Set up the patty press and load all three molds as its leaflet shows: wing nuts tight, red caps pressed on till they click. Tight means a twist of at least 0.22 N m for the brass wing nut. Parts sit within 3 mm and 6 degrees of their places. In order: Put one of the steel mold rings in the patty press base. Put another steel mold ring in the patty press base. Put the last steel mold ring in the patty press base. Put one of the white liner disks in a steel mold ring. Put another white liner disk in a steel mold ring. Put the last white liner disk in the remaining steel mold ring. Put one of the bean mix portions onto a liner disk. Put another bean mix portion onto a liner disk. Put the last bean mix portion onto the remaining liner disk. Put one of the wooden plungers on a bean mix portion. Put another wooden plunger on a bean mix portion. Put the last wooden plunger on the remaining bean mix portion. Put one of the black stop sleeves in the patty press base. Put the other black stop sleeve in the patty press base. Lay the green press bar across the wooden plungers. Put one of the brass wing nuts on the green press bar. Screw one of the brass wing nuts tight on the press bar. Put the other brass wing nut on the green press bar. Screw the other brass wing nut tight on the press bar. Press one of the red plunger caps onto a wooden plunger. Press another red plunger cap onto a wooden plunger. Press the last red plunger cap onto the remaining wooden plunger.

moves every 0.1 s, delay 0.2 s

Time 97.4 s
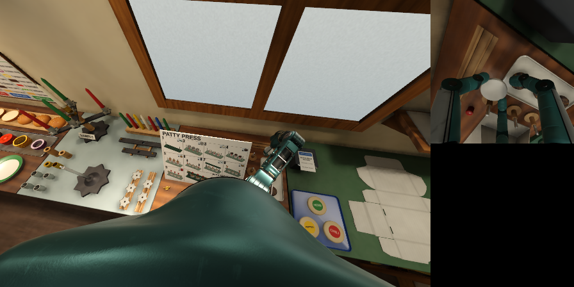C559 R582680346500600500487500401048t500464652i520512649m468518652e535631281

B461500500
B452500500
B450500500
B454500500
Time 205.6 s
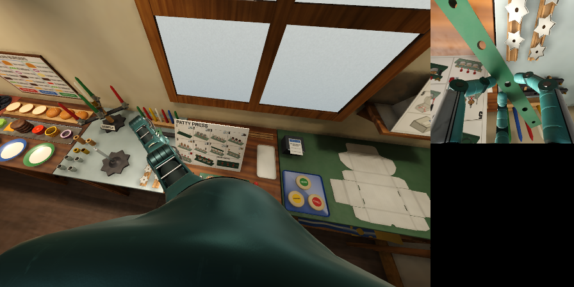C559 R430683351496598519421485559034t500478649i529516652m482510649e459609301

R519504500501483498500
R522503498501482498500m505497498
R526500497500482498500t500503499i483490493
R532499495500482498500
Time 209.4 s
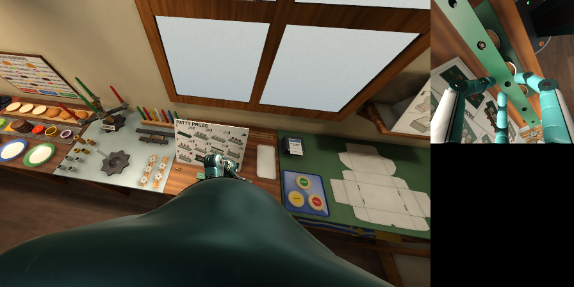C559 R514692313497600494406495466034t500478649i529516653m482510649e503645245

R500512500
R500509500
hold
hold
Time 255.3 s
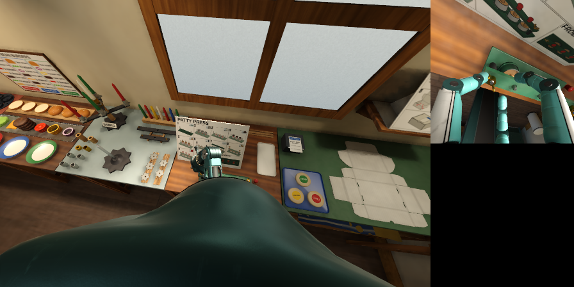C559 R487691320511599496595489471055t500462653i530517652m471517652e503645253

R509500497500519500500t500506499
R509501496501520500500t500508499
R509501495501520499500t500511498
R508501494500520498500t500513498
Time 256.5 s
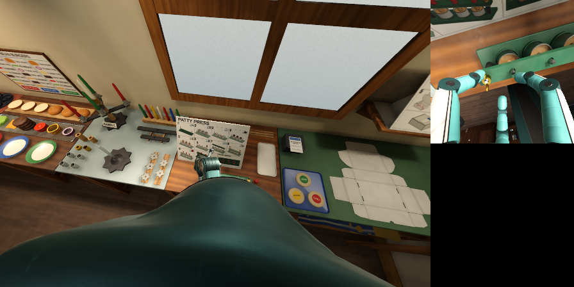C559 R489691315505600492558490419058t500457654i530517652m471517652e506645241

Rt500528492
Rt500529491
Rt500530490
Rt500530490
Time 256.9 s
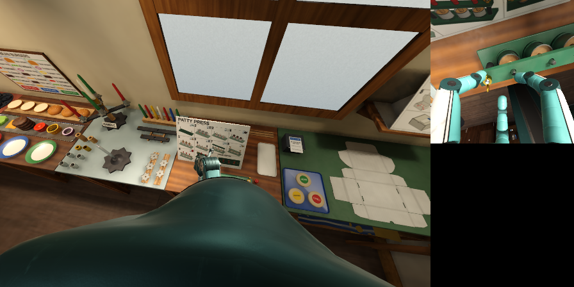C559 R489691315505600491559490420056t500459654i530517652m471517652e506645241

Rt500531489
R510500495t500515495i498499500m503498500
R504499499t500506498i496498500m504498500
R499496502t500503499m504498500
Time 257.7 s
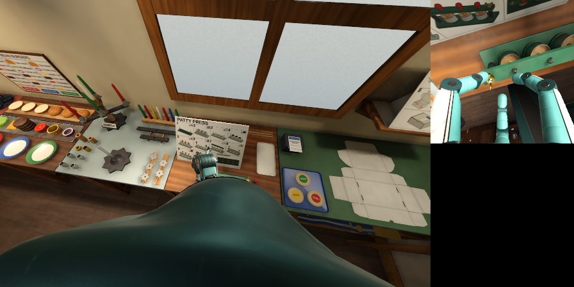C559 R486687317506599491557489419047t500463652i525515652m475514652e503645246

R539492491500506502500t500500501i500500501m500500501
R550495489500507502500t500498503
R553497487500507501500t500496504
R553499487500507501500
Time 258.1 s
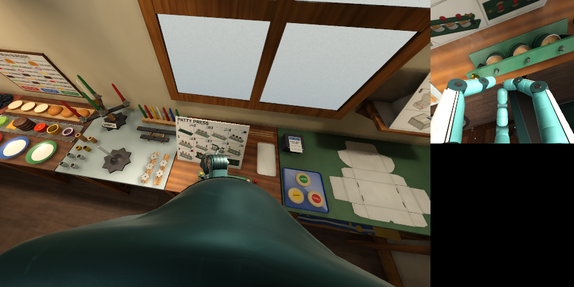C559 R502683314503600491550491414030t500471651i518510650m483510650e503645242

R552500488499507501500
R552500489499507501500
R552500489500507501500
R553502488500507501500
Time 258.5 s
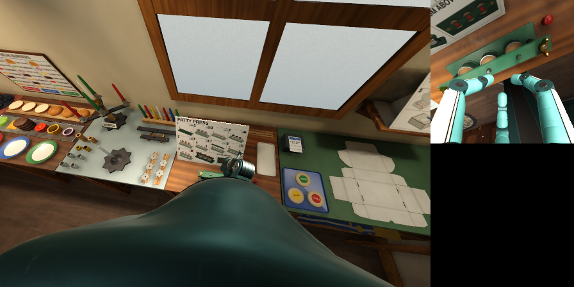C559 R525682308499600491541492409037t500473653i523513652m477513653e501645244

R554503488500507501500
R552505488499507501500
R547514489499506501500
R540525491500505500500
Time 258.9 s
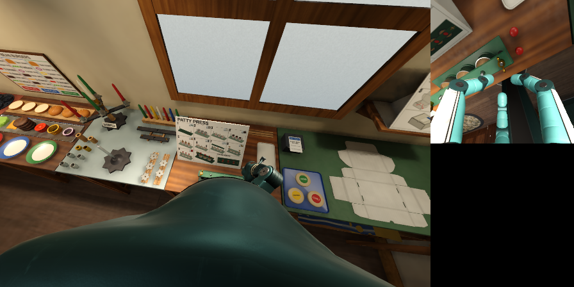C559 R545683303495600492532494405037t500473653i523513652m477513653e505645249

R527537494500503500500
R516544497499502500500
R510539498
R506528499500501499500
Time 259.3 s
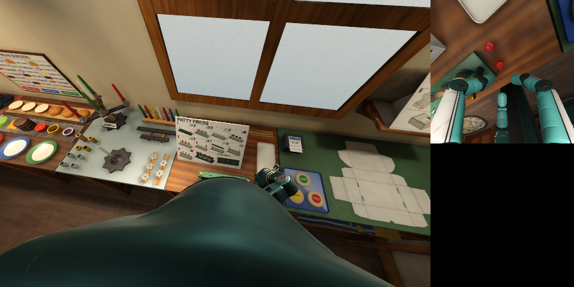C559 R560696300492599492526494404037t500473653i523513652m477513653e512644253

R502514500
R500504500
hold
hold
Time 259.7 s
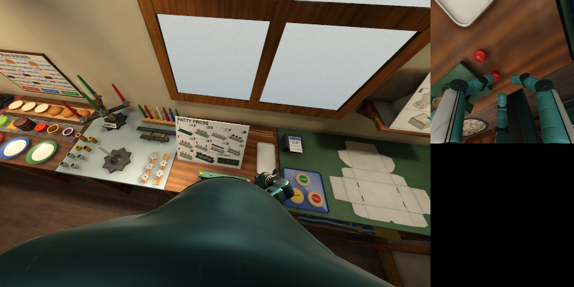C559 R563707299493599492525494403037t500473653i523513652m477513653e514644254

R500500500
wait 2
R497502503
R493505505
R492508505
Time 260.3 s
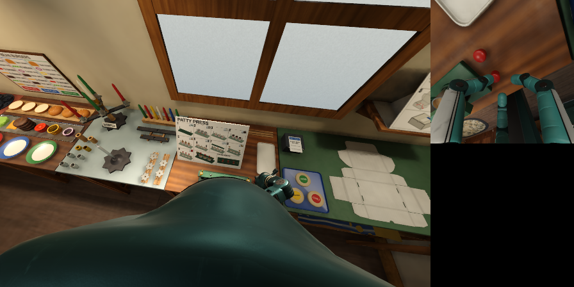C559 R562707300493599492525494403037t500473653i523513652m477513653e514644254

R494510505
R497511503
R499511501
R500510500
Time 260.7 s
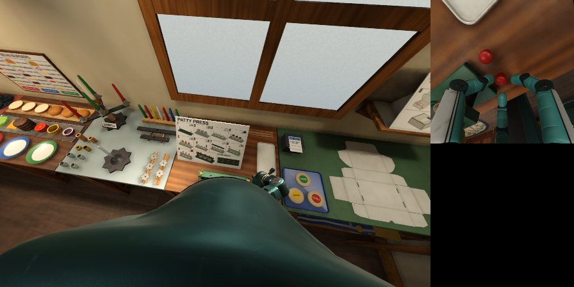C559 R560711302493599491525493403037t500473653i523513652m477513653e513644254

R500508500
R500504500
hold
hold
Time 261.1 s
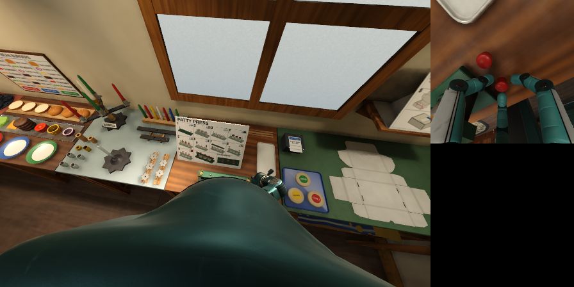C559 R559715302493599491525493403037t500473653i523513652m477513653e513644254

Rt500505500i496498500m505497500
hold
Rt500505500i496497500
Rt500505500i496497500m505497500
Rt500505500i496498500m505497500
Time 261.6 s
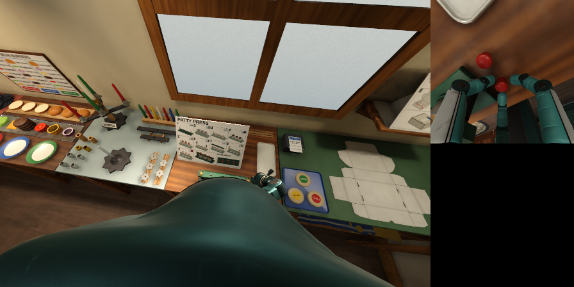C559 R560715302493599492525494403029t500478653i520512652m481511653e513644254

Rt500505500i496497500m505497500
Rt500500499i495497500m500500499
Rt500503498i497498498m505497497
Rt500508497i492495496m510494495
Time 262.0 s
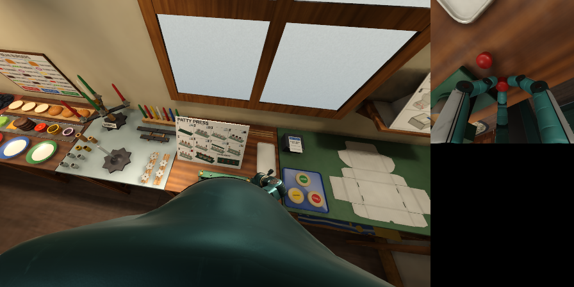C559 R560714302493599492525494403022t500481653i517510653m484509654e514644254

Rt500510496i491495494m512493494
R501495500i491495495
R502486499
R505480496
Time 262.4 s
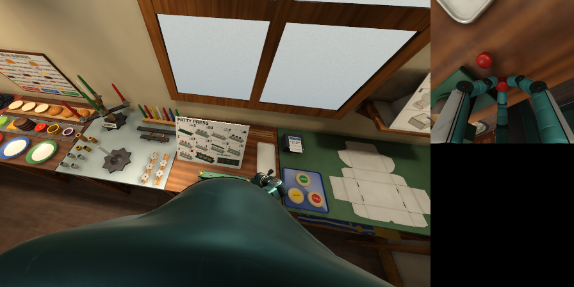C559 R560714302493599492525494403020t500482653i516509652m484509653e513644254

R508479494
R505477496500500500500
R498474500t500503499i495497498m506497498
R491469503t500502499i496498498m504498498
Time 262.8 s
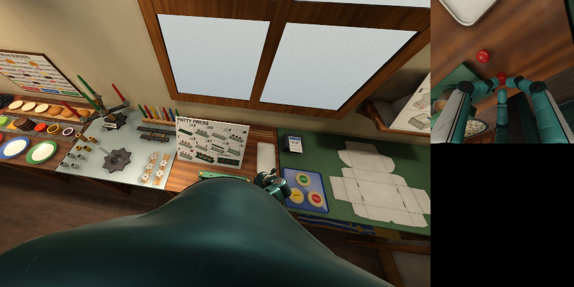C559 R562706300493599492525494403004t500489649i509505649m493504648e514644254

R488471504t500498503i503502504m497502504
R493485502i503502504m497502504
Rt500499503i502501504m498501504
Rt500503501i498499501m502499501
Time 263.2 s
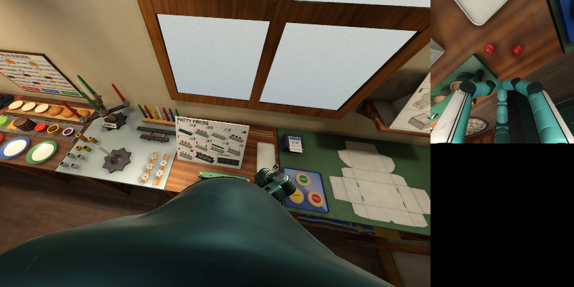C559 R559694301494599492525494403002t500490650i508505649m493504649e512644253

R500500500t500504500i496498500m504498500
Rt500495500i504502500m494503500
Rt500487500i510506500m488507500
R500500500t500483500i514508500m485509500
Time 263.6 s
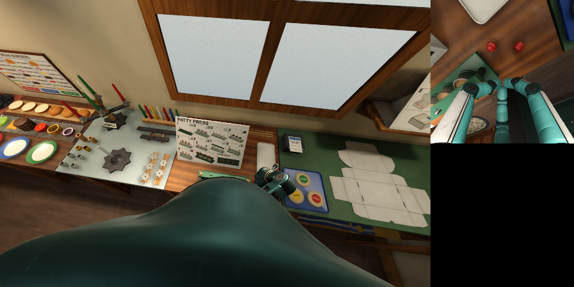C559 R558694301493599492525494403003t500491652i509505652m493504652e512644253

hold
hold
hold
hold
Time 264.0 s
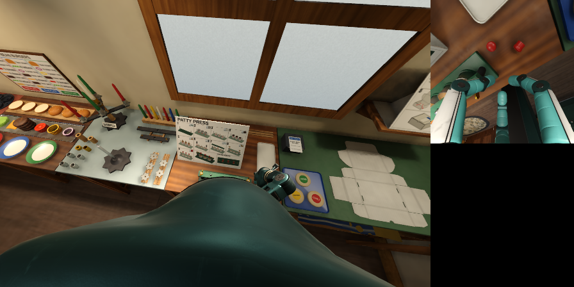C559 R559694301493599492525494403032t500475652i521512652m480512652e512644253

hold
hold
hold
R503498500500504499500t500497500i503502500m497502500
R506496501501509499500
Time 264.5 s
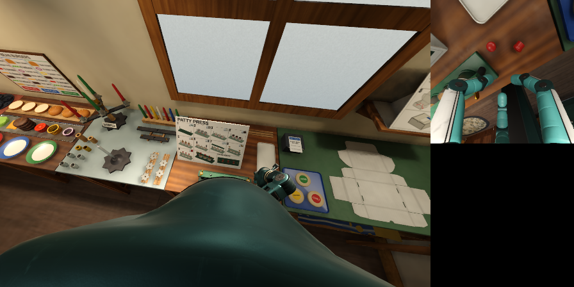C559 R559694301493599492525494403037t500473652i523513653m477513652e512644253

R509500500501513498500
R511506500501516498500
R511510501502517498500
R511511501502518497500
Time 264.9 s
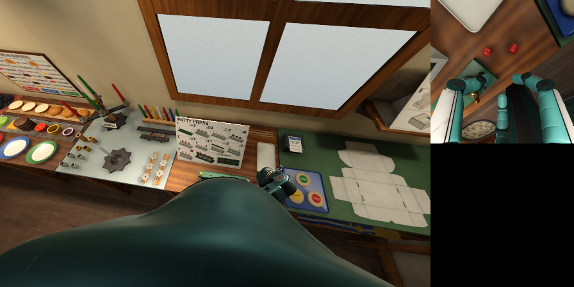C559 R562693301494600494510494401043t500470652i526515653m474515653e511644252

R511512501501518497500
R511513500501517497500
R511513501502516497500
R511512501502516497500
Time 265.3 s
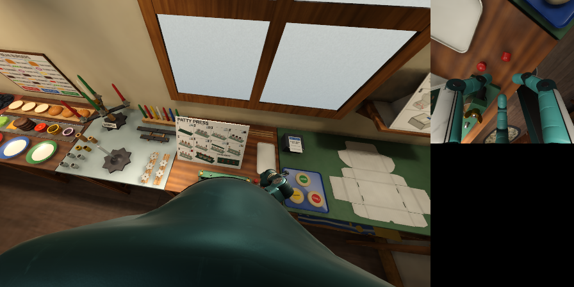C559 R567699302496600497482497402044t500470652i526515653m474515653e510645251

R509510501501513498500
R506507500500510498500
R503504500
hold
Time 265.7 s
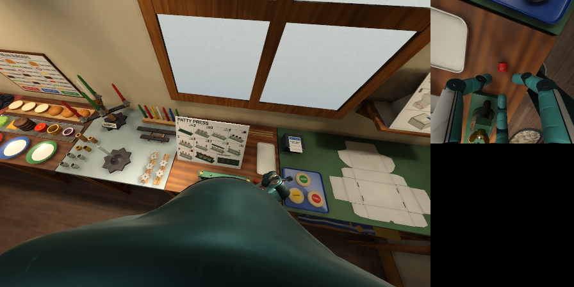C559 R571703302499600500461499408044t500470652i526515653m474515653e509645251

R500500500501500500500
hold
R500500500500500500500
hold
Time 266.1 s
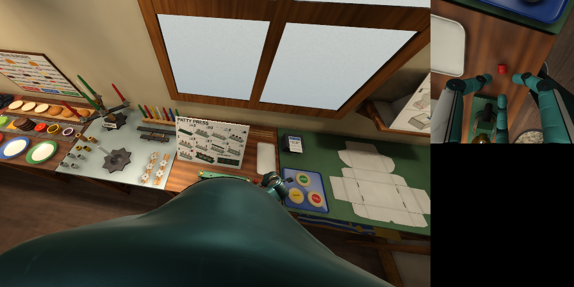C559 R572704302500600500458500409044t500470652i526515653m474515653e509645251

hold
R500505500
R500510500
R500514500500499500500
R500516500
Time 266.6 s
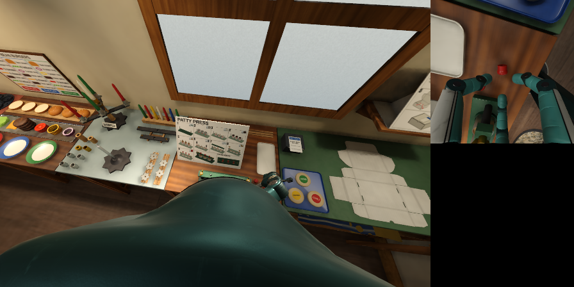C559 R572706302500600500459500409044t500470652i526515653m474515653e509645251

R500515499
R500513500
R500511500
R500509500
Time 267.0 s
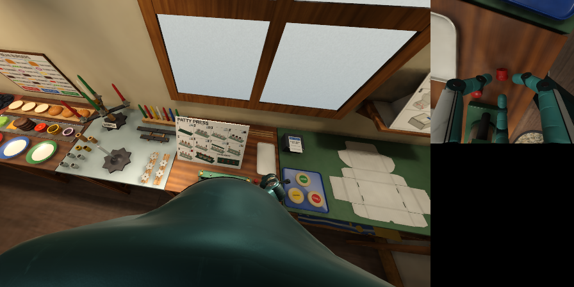C559 R572712302500600500459500409044t500470652i526515653m474515653e509645251

hold
R500501500
hold
hold
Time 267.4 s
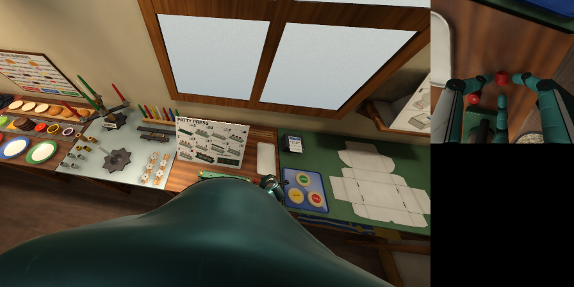C559 R572715302500600500459500409044t500470652i526515653m474515653e510645251

Rt500505500i495497500m505497500
Rt500511500i490494500m510494500
Rt500512500i490494500m510494500
Rt500503499i495497498m505497498
Rt500505497i491495495m508496496
Rt500509495i486492492m511494493
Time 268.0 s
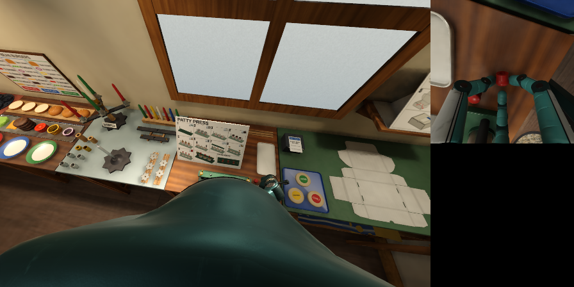C559 R572715302500600500459500409026t500479653i519511653m483510653e510645251

Rt500511495i488493494
Rt500511496
R500495500500499500500m502499500
R501486500499498500500
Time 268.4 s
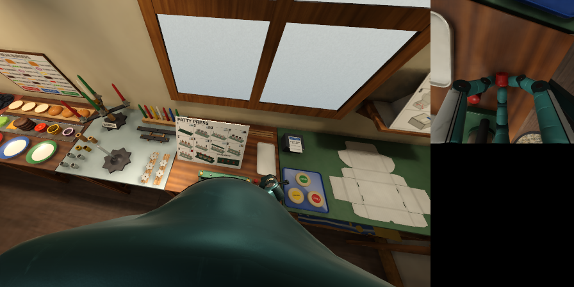C559 R572715302500600500459500409016t500479652i517510651m493504646e510645251

R501485499498496499500
R502491499498493499500
R503497499497490499500
R505499499496488498500
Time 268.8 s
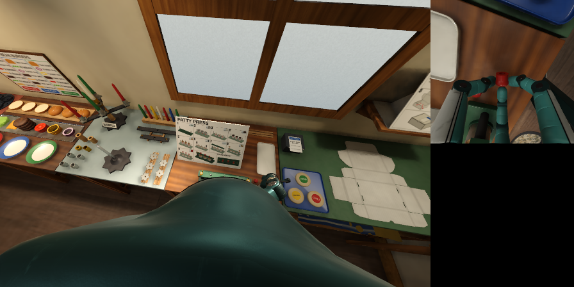C559 R572711302501600498464499407016t500479652i517510651m494504647e510645251

R505500498495485498500
R505500498495484498500
R506499497495483498500
R505500497495482498500
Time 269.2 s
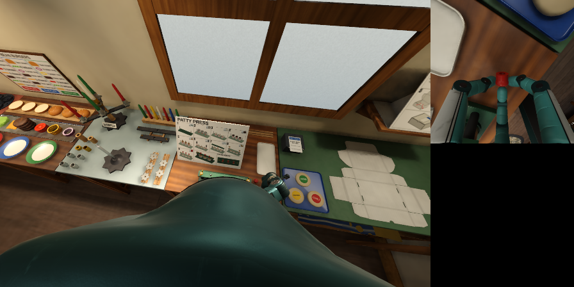C559 R574710301505600492483493402016t500479652i517510651m494504647e512644253

R506500497495483498500
R506499497494483498500
R506499497494483498500
R506499497495483498500
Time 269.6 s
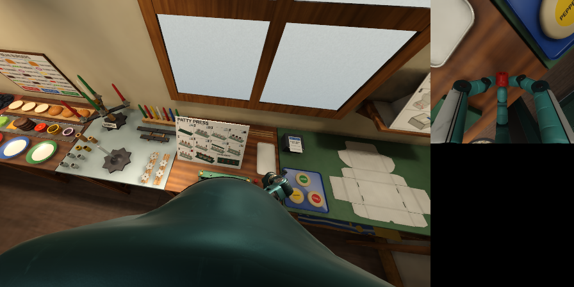C559 R577710299512598486513484402016t500479652i517510651m494504647e517643256

R505500496494482498500
R506500496494482498500
R506499497495483498500
R506500497495483497500t500511495i489492495
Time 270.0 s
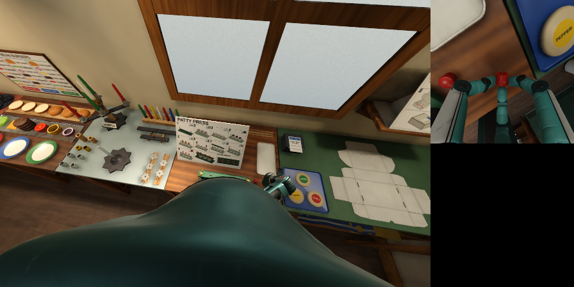C559 R580710297520596482538475411016t500479652i517510651m494504647e520643258

R506500497494483497500i489492495
R506499497494483498500i489492495
R506499496494483497500i489492495
R506500496494483497500t500510496i488492494
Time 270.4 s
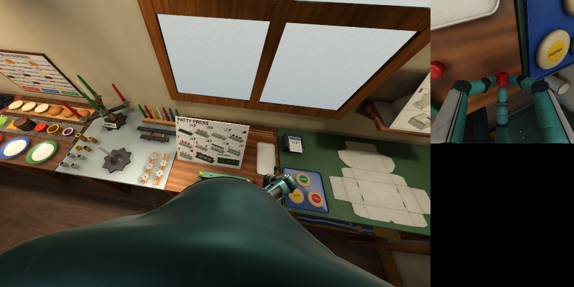C559 R583709296529594480558467426016t500480652i518510652m494504647e522642259

R505500496494483498500i488492494
R506499497494483497500i488492494
R506499497494483497500i488492494
R506500497494483497500i488492494
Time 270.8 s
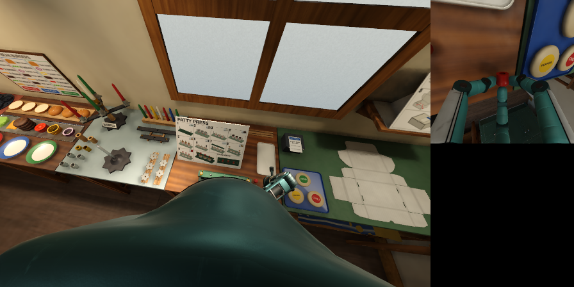C559 R586709294537591481572459444016t500480652i518510652m494504647e522642260

R506500497494483497500i488492494
R505499496493483497500i488492494
R505499496493483496500i488492494
R505499497494483496500i488492494
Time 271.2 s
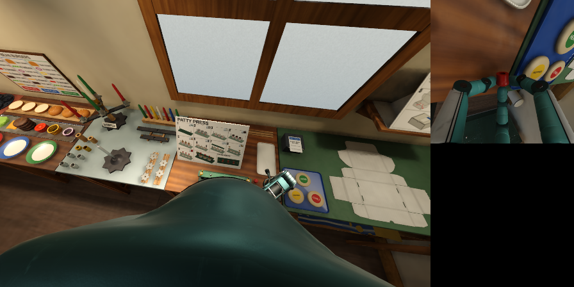C559 R589709293547587484582450473016t500480652i518510652m494504647e522642260

R505499498494484496500i488492494
R505500498493484496500i488492494
R504500497494485496500i488492494
R503500498495487497500i488492494
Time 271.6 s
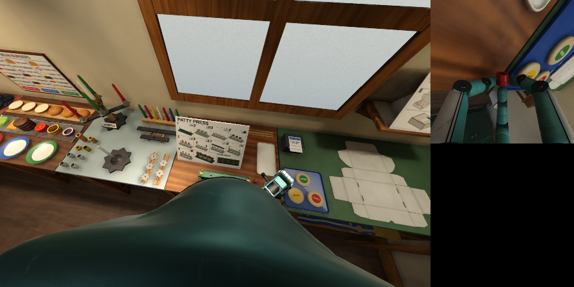C559 R591709292555583488583444496016t500480652i518510652m494504647e521642260

R503499499495489497500i488492494
R503499499496490497500i488492494
R502499499497491497500i488492494
R501500499496491497500i488492494
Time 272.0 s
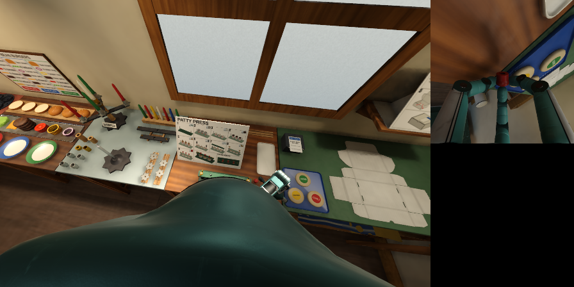C559 R593708291561579493579441517016t500480652i518510652m494504647e520642259

R501500499496491498500i488492494
R501500500497492498500i488492494
R501499500497492497500
R500499500497492497500
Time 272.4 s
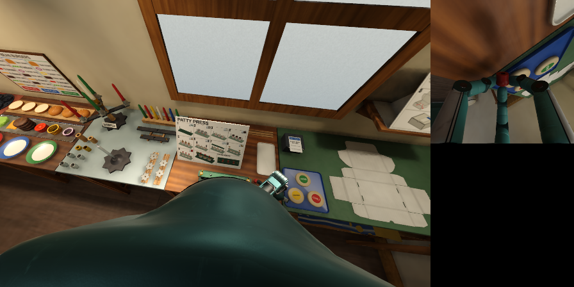C559 R594708291565576498573439532016t500480652i518510652m494504647e517643258

R500500500497492497500
R499500500496492497500
R499500501496492498500
R499500501497492498500
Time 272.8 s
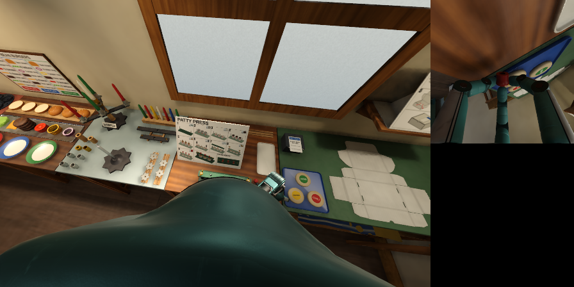C559 R594708291568573503565438544016t500480652i518510652m494504647e515644257

R499500501497491497500
R498499502496491496500
R496499502495490496500
R496499503495487495500
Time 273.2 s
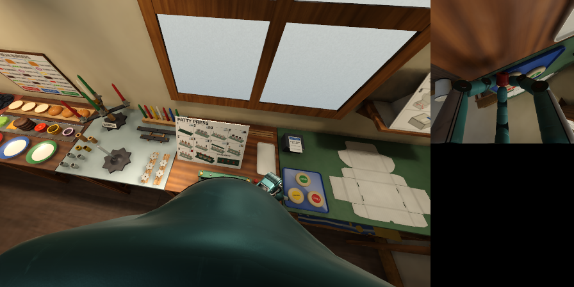C559 R593708292570571508556438555016t500480652i518510652m494504647e513644255

R495500504494485495500
R493500504494485494500
R492499505494485493500
R491499506494484493500
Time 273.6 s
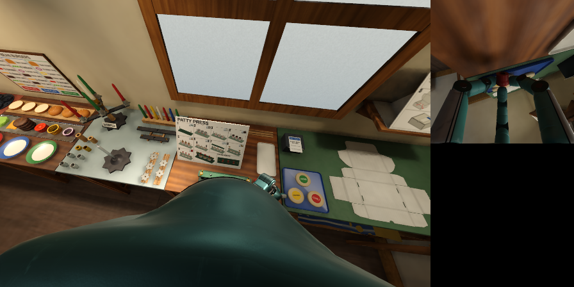C559 R592707294572567516540440569016t500480652i518510652m494504647e510644253

R491499506494484493500
R490499506494484493500
R489500507493484493500
R489499507494484493500
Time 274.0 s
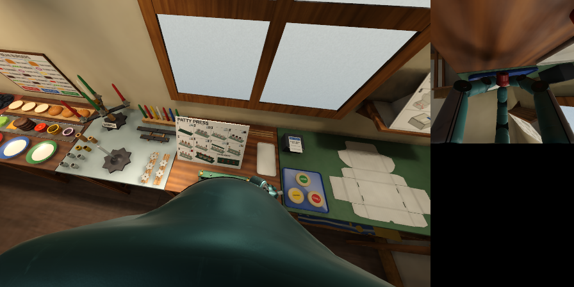C559 R588707296574561528516444581016t500480652i518510652m494504647e505645249

R490499507494485493500
R489499507494485493500
R490499506495486493500
R492499505496489495500
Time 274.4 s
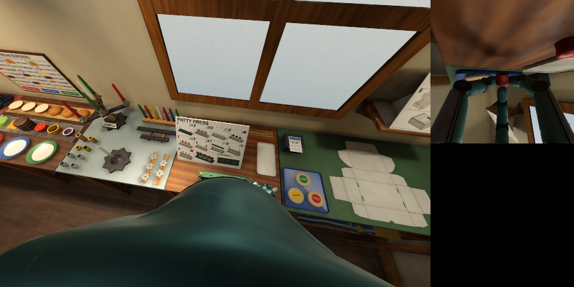C559 R583706300572557540490452587016t500480652i518510652m494504647e501645244

R495499503498493497500
hold
hold
hold
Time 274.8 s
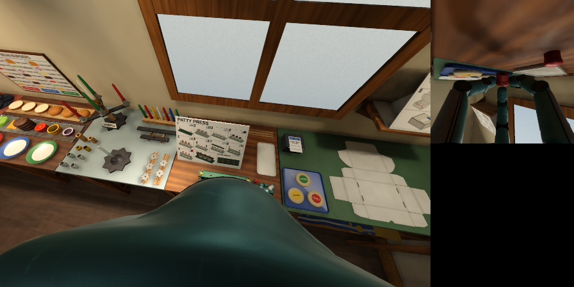C559 R580706302569555547474458587016t500480652i518510652m494504647e498645241

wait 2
R500504500
R500508500
R500509501
R500509501
